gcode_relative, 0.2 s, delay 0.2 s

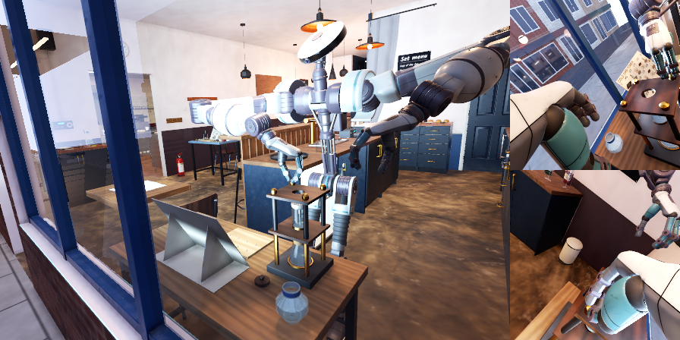R 439 78 1065, -1 6 -100, -17 98 6, 0, tips 21 49 151, 34 69 154, 8 70 155. L 486 393 1154, 19 -17 -97, -74 63 -25, 68, tips 21 -14 153, 34 -102 155, 9 -102 154. Base. Camera 1310 658 1338, -73 -65 -22, -65 76 -6

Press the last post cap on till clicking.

T1 G91 G1 X-0.1 Y0.8 Z0.5 A0.0 B0.0 C0.0 S3.4
T1 M100 (thumb) -0.1 -1.5 0.3
T1 M100 (index) -0.3 1.4 0.4
T1 M100 (middle) 0.0 1.0 0.0
T2 G91 G1 X0.0 Y0.0 Z0.0 A0.0 B0.0 C0.0 S67.9
